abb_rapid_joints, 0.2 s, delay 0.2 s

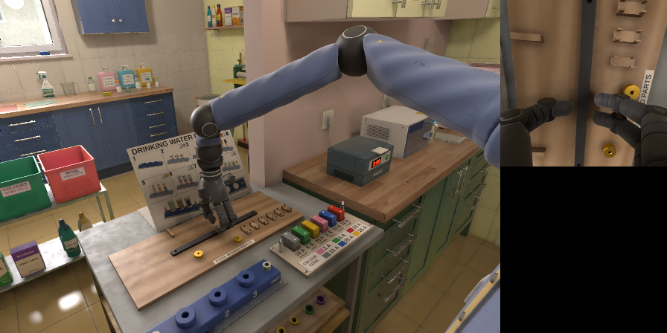R joints 107 18 -120 89 -66 16 -24, 836 -60 27, 0 -1 -100, -100 -7 1, 28, tips 0 -26 159, 15 24 160, -15 25 160. Torso joints 676. Base. Camera 107 310 596, 75 -52 -41, -59 -81 -4
MoveAbsJ [106.9,18.3,-120.5,89.4,-65.7,16.1,-23.9], vmax, fine, tool0;
g_MoveTo 28.2;
Set_thumb [0.0,-26.1,158.7];
Set_index [15.2,24.4,160.4];
Set_middle [-15.2,24.7,160.4];
Set_torso [675.6];
Set_base [0.0,0.0,0.0];

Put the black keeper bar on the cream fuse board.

MoveAbsJ [105.3,18.1,-120.7,88.9,-64.8,14.7,-23.9], vmax, fine, tool0;
g_MoveTo 28.1;
Set_thumb [0.0,-26.0,158.9];
Set_index [15.2,24.3,160.5];
Set_middle [-15.2,24.6,160.6];
